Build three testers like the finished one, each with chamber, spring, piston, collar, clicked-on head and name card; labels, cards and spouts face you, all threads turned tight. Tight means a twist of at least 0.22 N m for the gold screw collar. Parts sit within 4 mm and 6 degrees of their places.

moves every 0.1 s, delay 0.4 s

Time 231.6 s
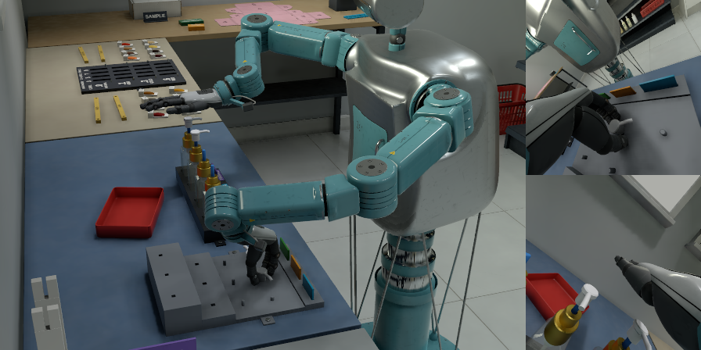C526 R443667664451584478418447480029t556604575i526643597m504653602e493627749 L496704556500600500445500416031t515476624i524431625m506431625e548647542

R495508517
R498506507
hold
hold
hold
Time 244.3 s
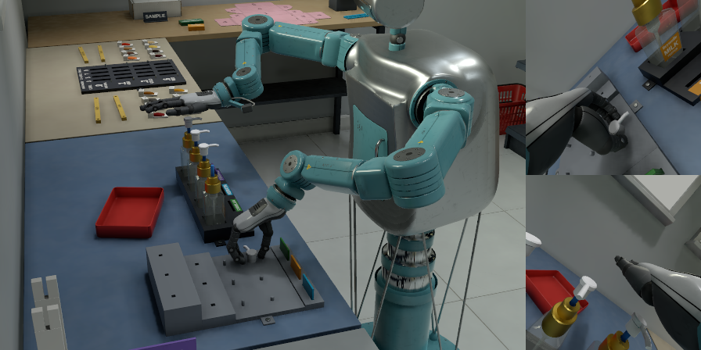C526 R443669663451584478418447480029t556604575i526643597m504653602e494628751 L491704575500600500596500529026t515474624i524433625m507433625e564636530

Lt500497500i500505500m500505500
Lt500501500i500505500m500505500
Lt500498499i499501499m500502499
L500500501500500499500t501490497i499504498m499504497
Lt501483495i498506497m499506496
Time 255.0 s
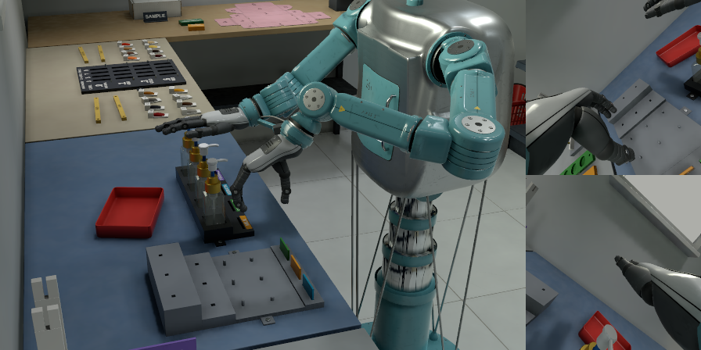C526 R461659603451584479418447480029t556604575i526643597m504653602e513653689 L497659552500600500596500529070t515496625i523410625m506411625e586620528

Lt500511499i494488499m499539473
Lt500513499i493488498m500538459
Lt500510499i495492498m501522464
Lm501507480
Lm501502493
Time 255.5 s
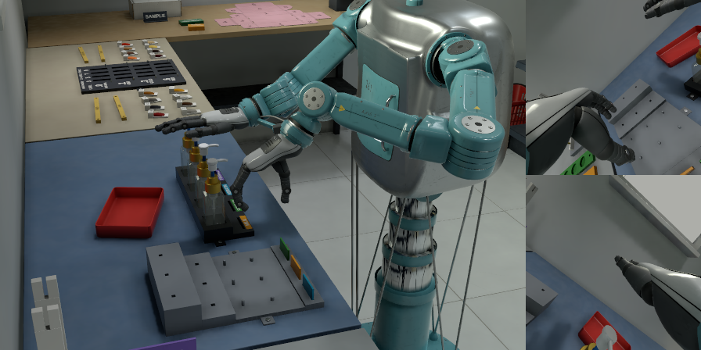C526 R461659603451584479418447480029t556604575i526643597m504653602e513653689 L497658552500600500596500529070t515498625i523407626m506418623e586620528

Lt500501500m500501495
R500499501 Lt500495501i500502501m500500496
R500496507500499499500 L500499500t500489501i500507501
R499493516500498499500e489496518 Lt500487501i500511501
R499492532501496498500e484497534 L502499500t500489501i500512501
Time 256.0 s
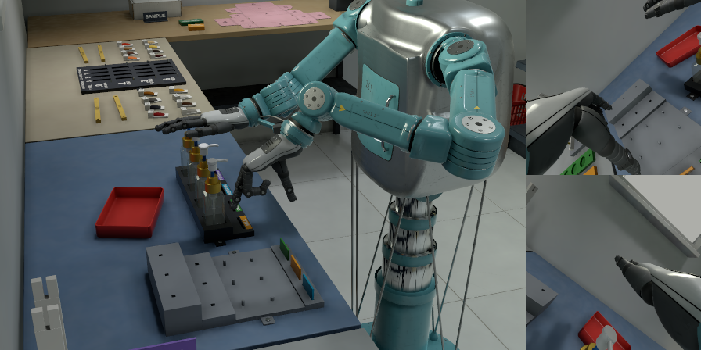C526 R461658603451584479418447480029t556604575i526643597m504653602e513653689 L497658552500600500596500529071t515511623i516394624m506456578e587620528

R498492546502494496500e485500548 L504499499i500513500
R498493554503491494500e492505554 L506502498i500513500
R498495556503490494500 L508505497500499501500t500498498i500512500
R497496557504489494500 L509509497t500494499i500512500
R497496557504488493500 L509511498500500501500t500491499i500512500
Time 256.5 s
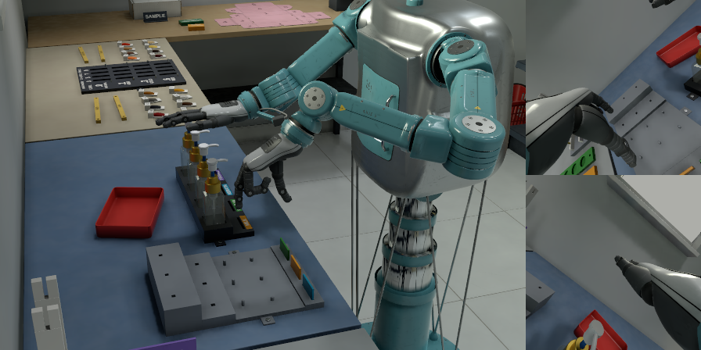C526 R461656610453585478418448477029t556604575i526643597m504653602e509652697 L497658552500600500596500529053t515499626i516406625m506456574e587620528

R497496557505487493500 L510512497499499501500t500490500i500512500
R497497557506487493500 L510513497499499502500t500489500i500512500
R498498556506487493500e508475560 L511514496t500490500i500505500
R498498556506486493500 L511515497500499501500t500490500i500505500
R497498556506486494500 L510515497500499502500t500489500
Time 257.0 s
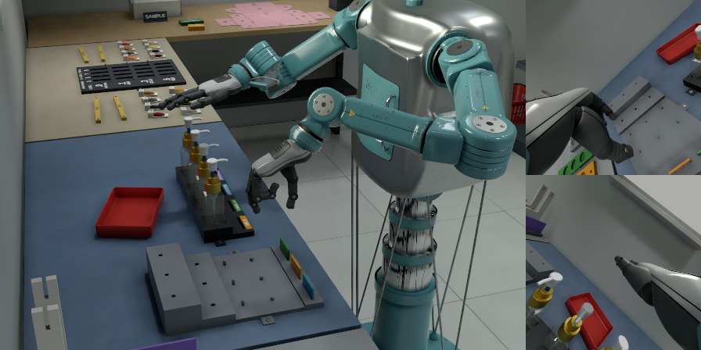C526 R461653640466591475419459458029t556604575i526643597m504653602e506652727 L501661550499600500596501529034t515490624i516426625m506456574e592620527

R497499556507486494500 L510514497499499502500t500499500
R498499555507487494500 L510514497499499502500t501494499i501508498m500500499
R498500555507487494500 L509515496500499502500t500496500i499500500m500500501
R499500555507487495500 L509515497500499502500i499498500m500500501
R499501555507487496500 L510515497499498502500t500498500i500499500m500500501
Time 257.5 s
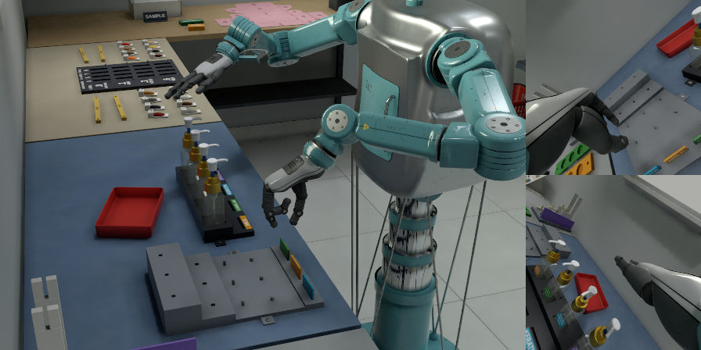C526 R460652670482596479429473435029t556604575i526643597m504653602e512639758 L507669549496600499595505531013t515475625i516438626m506457574e599620527

R499501555507488497500 L510515497t500498500i500498500
R498502555507489497500 L509515497499499502500m500500499
R499504554506490497500 L508516497
R499505552505492498500 L509516497500499501500
R499507541504494499500 L509515497500499502500
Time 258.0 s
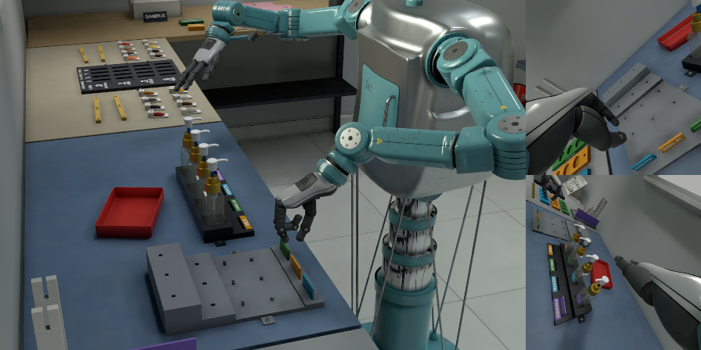C526 R459652700495599489445488417029t556604575i526643597m504653602e522626775 L512677547492600497594509533006t516470624i516440625m506456575e605619527

R500507526503496499500 L508515498499499502500
R500505512 L507516498499499501500
L506515498
R500501501 L505512498500499501500
L504510499
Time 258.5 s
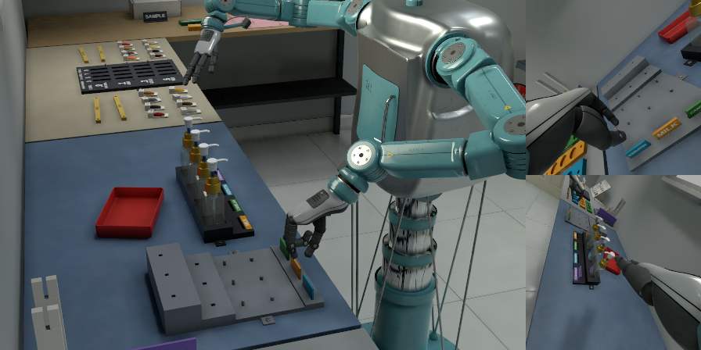C526 R459654727499600498459498409029t556604575i526643597m504653602e529620781 L516685545489599496593512535006t516468624i516438625m506456574e609619527

L502509499
L501508499
L500507500
L500507500
L500507500
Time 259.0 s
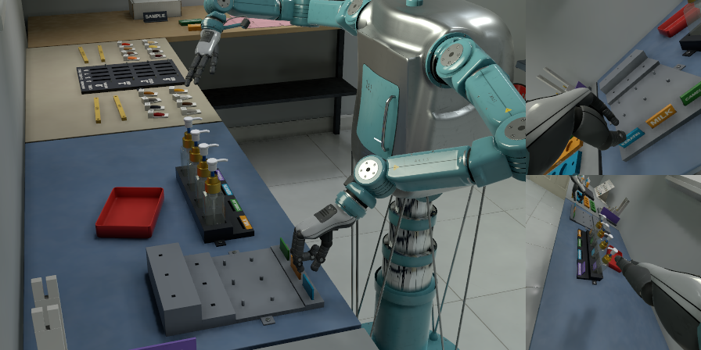C526 R459656731500600499460499408029t556604575i526643597m504653602e530619782 L519692544487599495592514536006t516468624i516438625m506456574e610620527

L500507500
L500507500
L500506500
L500506500
L500506500
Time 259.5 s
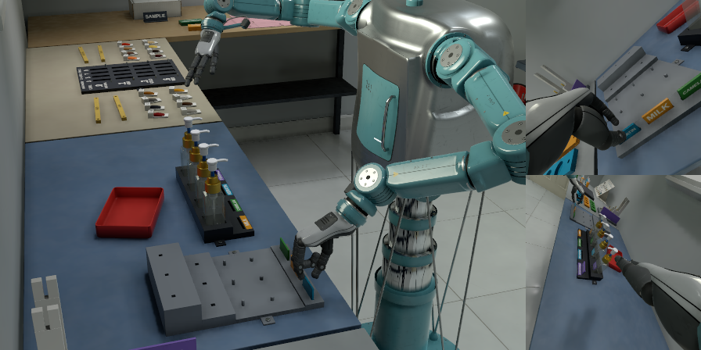C526 R459656731500600499460499408029t556604575i526643597m504653602e530619782 L519696544487599496592514536006t516468624i516438625m506456574e610622527

L500505500
L500503500
hold
hold
hold
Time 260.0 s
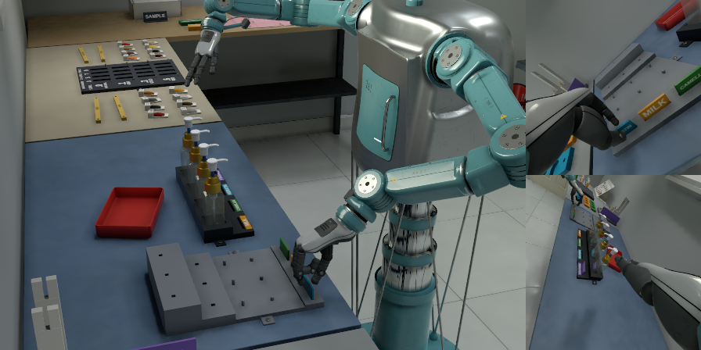C526 R459656731500600499460499408029t556604575i526643597m504653602e530619782 L520699544487599495592514536006t516468624i516438625m506456574e609624528

hold
hold
hold
L501499500
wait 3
L499501500t499495500i500504500
L498502499499501500500
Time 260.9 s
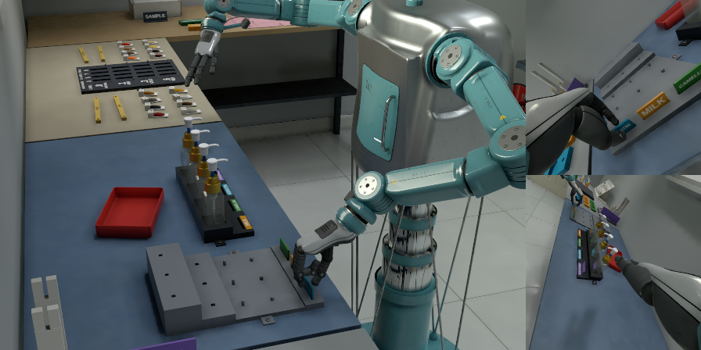C526 R459656731500600499460499408029t556604575i526643597m504653602e530619782 L520700544487599495592514536006t516468624i516438625m506456574e609624528

Lt499495500i500505500
Lt500495500i501505500
Lt500495500i500505500
Lt500495500i500505500
Lt501497499i501503499
Lt501493497i501508497m500500498
Lt501488495i502512495m500500497
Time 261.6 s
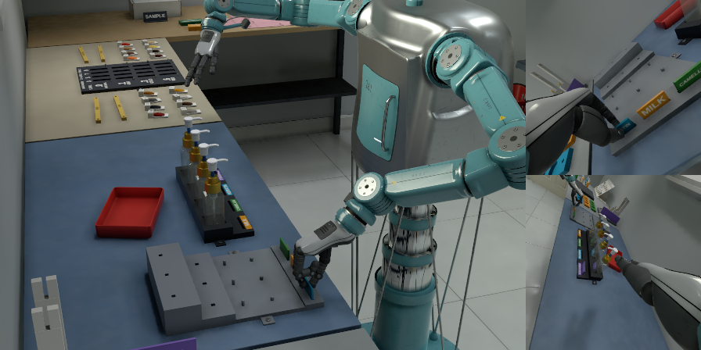C526 R459656731500600499460499408029t556604575i526643597m504653602e530619782 L519700544487599495593514535000t515462625i516444626m506456574e609625528

L500499500t501487495i502512495m500500497
L500493501t501486495i502513495m500500497
L499484501m500500497
L498474506m500500497
L496468514m500500497
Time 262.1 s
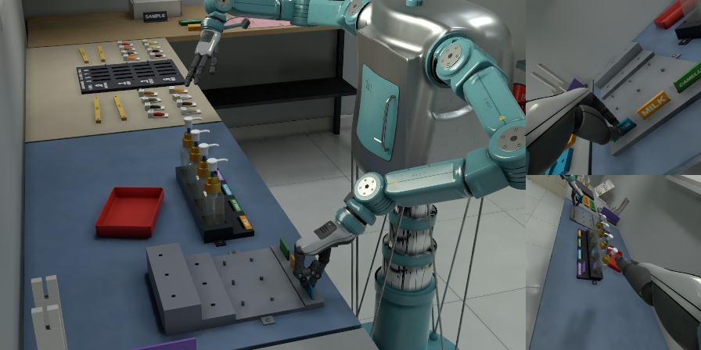C526 R459656731500600499460499408029t556604575i526643597m504653602e530619782 L519700544487599495593514535000t515460624i516446626m506456572e609625528

L489473529
L484484543m500500497
L481493550e462528507
L480497551m500500497e457530511
L480500552e454532516
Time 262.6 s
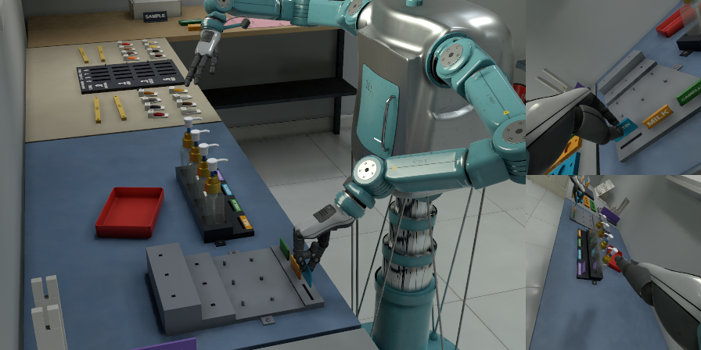C526 R459656731500600499460499408029t556604575i526643597m504653602e530619782 L518690547487599495593514535000t515460624i516446626m506456568e609621527

L480502552e453532521
L480503552m500499499e453530526
L480503552e455528531
L480503551e456524535
L480504551e459521537
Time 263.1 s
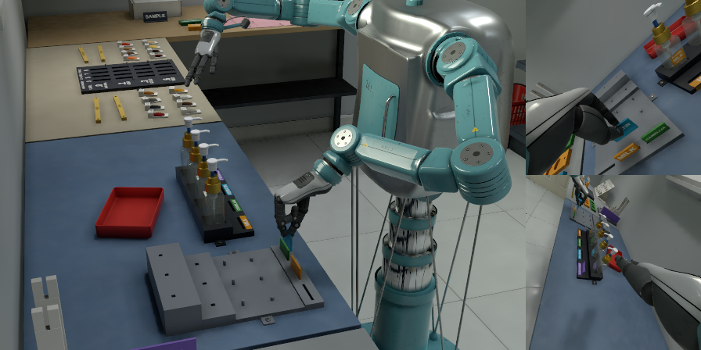C526 R459656731500600499460499408029t556604575i526643597m504653602e530619782 L509686572487599495593514535000t515460624i516446625m506456564e590635532

L480505551500500501500e461518540
L480505551e464514543
L479505551e468511544
L479506551e471508546
L480507551e474505547
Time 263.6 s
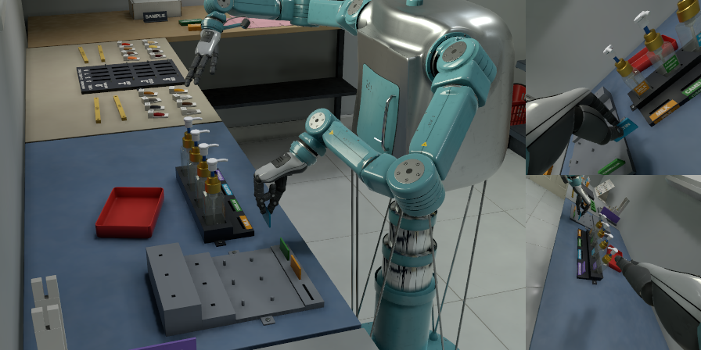C526 R459656731500600499460499408029t556604575i526643597m504653602e530619782 L498688599487599495593514535000t515460624i516446625m506455563e567649549

L479506550e477503548
L478506550e480500549
L478507550e482496549
L477508548e480486547
L477508544e479478543
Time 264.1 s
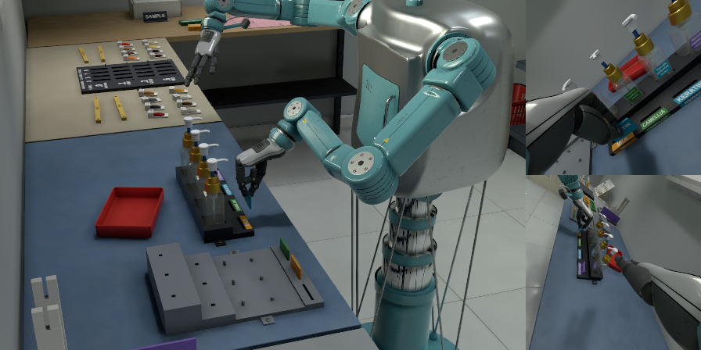C526 R459656731500600499460499408029t556604575i526643597m504653602e530619782 L487691627487599494592514535000t515460624i516446625m506455563e549655573

L480506532e486481534
L485505519e494490523
L492503508
L498501502501500500500t502487496
hold
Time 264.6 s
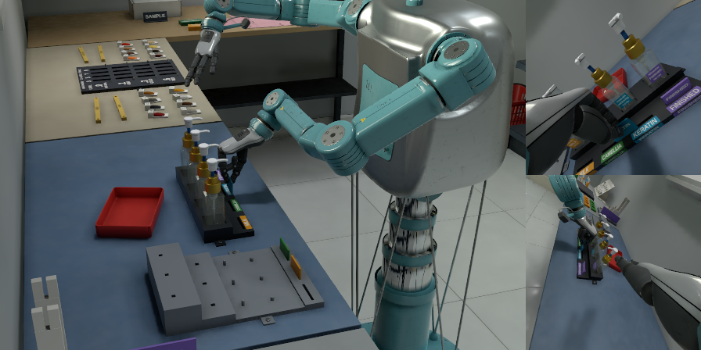C526 R459656731500600499460499408029t556604575i526643597m504653602e530619782 L475695652487599494592515535000t515460624i516446625m506455563e538649599

hold
L500502499500499501500
L501503499499498502500
L501504499
L500504500
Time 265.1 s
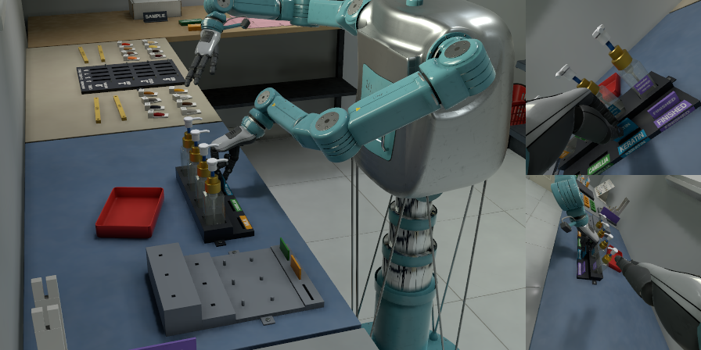C526 R459656731500600499460499408029t556604575i526643597m504653602e530619782 L471696658487599495592514535000t515460624i516446626m506455563e537647605

L500505500
L500505500
L500506500
L500507499
hold
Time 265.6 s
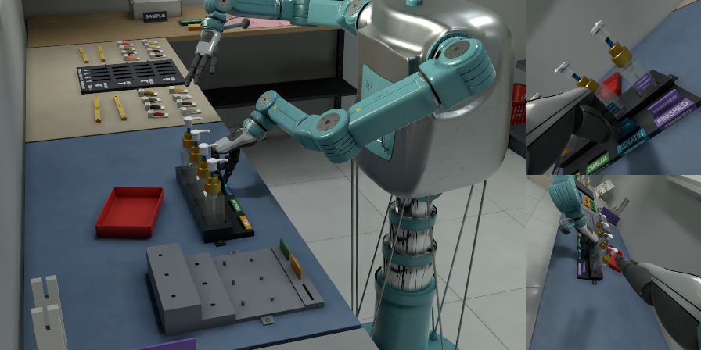C526 R459656731500600499460499408029t556604575i526643597m504653602e530619782 L471698657485599494592516537000t515460624i516446626m506455563e537648605

hold
L500503497
hold
hold
L500499498
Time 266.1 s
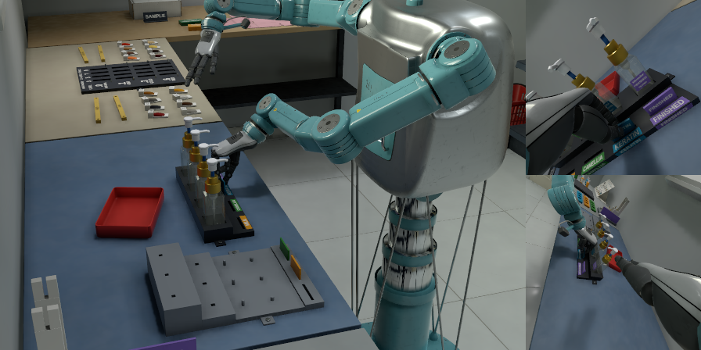C526 R459656731500600499460499408029t556604575i526643597m504653602e530619782 L471700658485599494592516537000t515459625i516446626m506455563e538648606

L500495498
L500492499
L500491501
L500493502
hold
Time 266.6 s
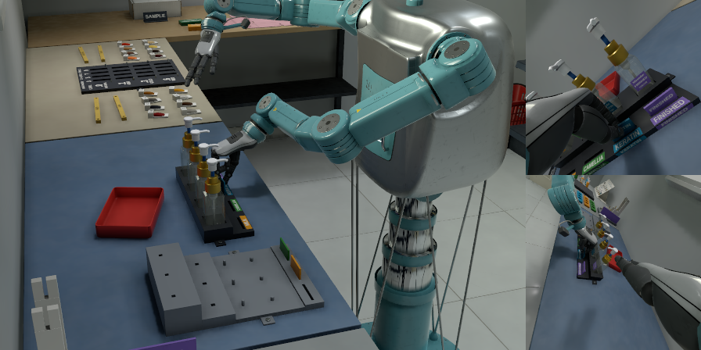C526 R459656731500600499460499408029t556604575i526643597m504653602e530619782 L471699658485599494592516537000t515459625i516446626m506455563e538648606

hold
hold
L500502499501500499500
L500503498
L500504497
L500504499
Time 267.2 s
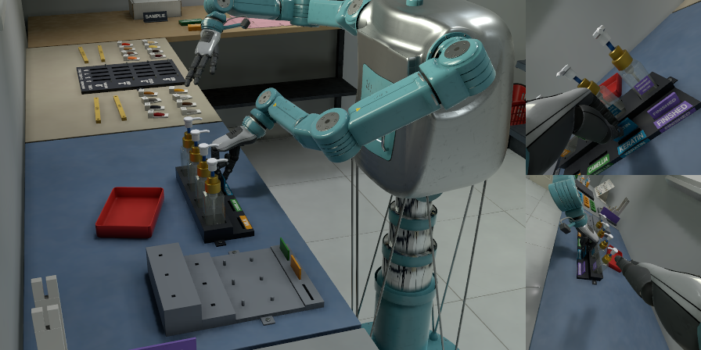C526 R459656731500600499460499408029t556604575i526643597m504653602e530619782 L471696658485599494592516537000t515460625i516446626m506455563e537647606

L500504500
L500505500
L500506500
L500506500
L500504500
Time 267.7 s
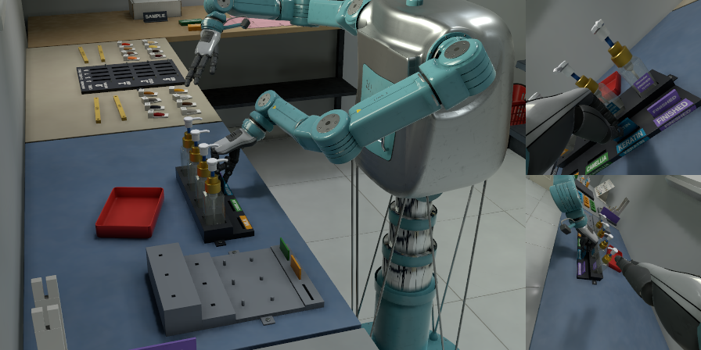C526 R459656731500600499460499408029t556604575i526643597m504653602e530619782 L471698657486599495592515537000t515460625i516446626m506455563e538648605

hold
hold
hold
Lt501493498i501507498
L500501500t499500500i500501500
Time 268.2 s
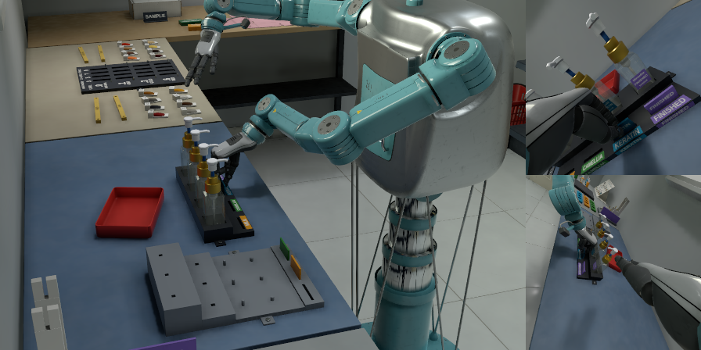C526 R459656731500600499460499408029t556604575i526643597m504653602e530619782 L471700657486599495592515537000t515460625i516446626m506455563e538649606

Lt500501500i500499500
Lt500501500i500499500
Lt501502500i500498500
Lt501503500i500497500
Lt500507499i499493499m500502503
Li499495499m500503505
Lt500504500m500501507
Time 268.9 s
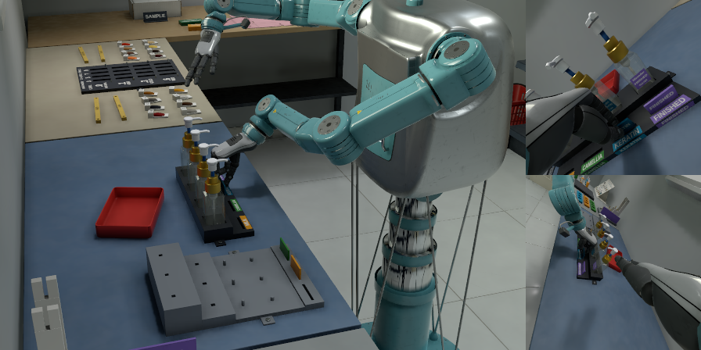C526 R459656731500600499460499408029t556604575i526643597m504653602e530619782 L471700657486599495592515537000t515462625i516444626m506455563e538649606

Li500499500
Lm500500504
Lm500500502
L500499500m500500502
L500493500m500500502
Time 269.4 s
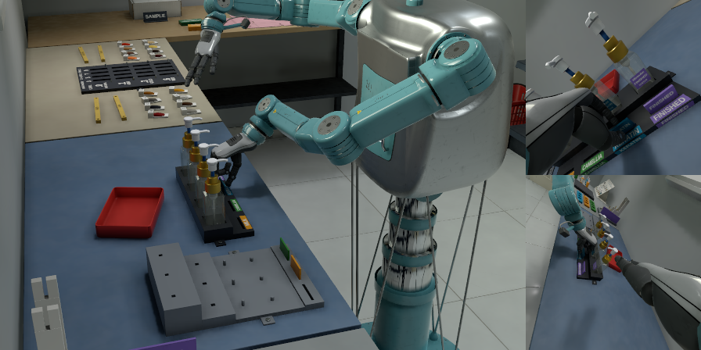C526 R459656731500600499460499408029t556604575i526643597m504653602e530619782 L471701657486599495592515537006t515468624i515438625m506457569e538649606

L501487498
L508486492m500499502e497496485
L515489483
L521493471500501499500
L524495460
